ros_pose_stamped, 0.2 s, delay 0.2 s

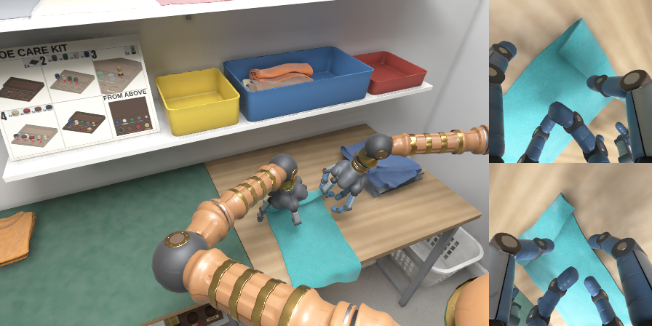R 744 -70 86, 25 28 -93, -97 2 -26, 74, tips 0 -47 179, 52 0 186, 0 47 179, 2 0 154. L 748 92 85, 24 -29 -93, 97 -3 26, 75, tips 0 47 179, 112 0 178, 0 -48 179, 22 0 138. Base. Camera 85 512 920, 72 -27 -64, -35 -94 1
right_pose: {position: {x: 0.7440, y: -0.0696, z: 0.0861}, orientation: {x: -0.700, y: 0.687, z: 0.009, w: 0.193}}
right_gripper: {position: 0.0744}
right_thumb: {thumb_x: 0.0000, thumb_y: -0.0470, thumb_z: 0.1788}
right_index: {index_x: 0.0518, index_y: -0.0002, index_z: 0.1863}
right_middle: {middle_x: -0.0004, middle_y: 0.0470, middle_z: 0.1787}
right_ring: {ring_x: 0.0019, ring_y: -0.0002, ring_z: 0.1544}
left_pose: {position: {x: 0.7484, y: 0.0920, z: 0.0855}, orientation: {x: 0.717, y: 0.671, z: -0.012, w: 0.191}}
left_gripper: {position: 0.0752}
left_thumb: {thumb_x: 0.0000, thumb_y: 0.0473, thumb_z: 0.1789}
left_index: {index_x: 0.1119, index_y: 0.0000, index_z: 0.1784}
left_middle: {middle_x: -0.0004, middle_y: -0.0475, middle_z: 0.1787}
left_ring: {ring_x: 0.0225, ring_y: 0.0001, ring_z: 0.1378}
base: {forward: 0.0000, left: 0.0000, turn_left: 0.000}

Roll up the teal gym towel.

right_pose: {position: {x: 0.7660, y: -0.0652, z: 0.0823}, orientation: {x: -0.701, y: 0.697, z: 0.004, w: 0.151}}
right_gripper: {position: 0.0745}
right_index: {index_x: 0.0788, index_y: -0.0002, index_z: 0.1874}
right_middle: {middle_x: -0.0004, middle_y: 0.0471, middle_z: 0.1787}
right_ring: {ring_x: 0.0151, ring_y: -0.0002, ring_z: 0.1449}
left_pose: {position: {x: 0.7715, y: 0.0919, z: 0.0820}, orientation: {x: 0.720, y: 0.679, z: -0.007, w: 0.146}}
left_thumb: {thumb_x: 0.0000, thumb_y: 0.0468, thumb_z: 0.1788}
left_index: {index_x: 0.1275, index_y: 0.0000, index_z: 0.1696}
left_middle: {middle_x: -0.0004, middle_y: -0.0477, middle_z: 0.1787}
left_ring: {ring_x: 0.0226, ring_y: 0.0001, ring_z: 0.1378}
base: {forward: 0.0000, left: 0.0001, turn_left: 0.000}
